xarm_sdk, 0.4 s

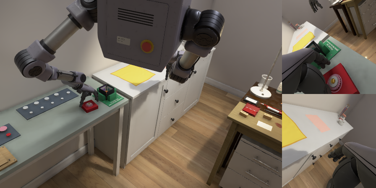R 622 -13 125, 0 0 -100, 100 0 0, 96, tips 15 -12 123, 26 105 124, 5 106 125, -16 106 122, -40 102 103. L 177 358 42, 0 0 -100, -90 44 0, 96, tips 15 9 124, 26 -103 125, 5 -103 125, -11 -40 66, -27 -38 59. Base. Camera -777 -267 872, 80 25 -55, 36 -93 10
right.set_servo_cartesian([622.4, -13.5, 125.4, 180.0, 0.0, 90.0])
right.set_gripper_position(850)
right.move_thumb(15.0, -12.0, 123.1)
right.move_index(25.9, 105.4, 124.4)
right.move_middle(5.0, 106.3, 125.3)
right.move_ring(-16.1, 106.2, 121.7)
right.move_little(-39.7, 102.0, 103.2)
left.set_servo_cartesian([177.1, 357.7, 41.7, -180.0, -0.1, -116.1])
left.set_gripper_position(850)
left.move_thumb(14.8, 9.0, 124.0)
left.move_index(25.6, -102.8, 125.3)
left.move_middle(5.0, -103.1, 125.2)
left.move_ring(-11.3, -40.0, 65.9)
left.move_little(-27.0, -37.6, 59.4)
base.move(0.0, 0.0, 0.0)

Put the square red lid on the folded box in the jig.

right.set_servo_cartesian([622.3, -13.5, 125.3, 180.0, 0.0, 90.0])
left.set_servo_cartesian([176.9, 357.2, 18.1, -180.0, -0.1, -117.2])
left.move_thumb(14.7, 8.7, 124.1)
left.move_index(25.6, -103.0, 125.5)
left.move_middle(5.0, -103.2, 125.2)
left.move_ring(-11.5, -40.0, 65.4)
left.move_little(-27.1, -37.6, 59.5)
base.move(0.1, 0.0, 0.0)
